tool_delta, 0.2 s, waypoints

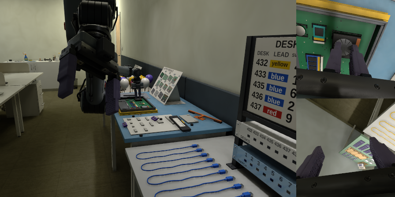R -102 101 381, 8 74 -67, 61 49 62, 94. L -80 441 1769, 6 100 2, 96 -6 27, 20. Base. Camera 490, 0 25 97, 100 -1 0

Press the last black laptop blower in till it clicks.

R500500500 L500500504505500500500 B500500500
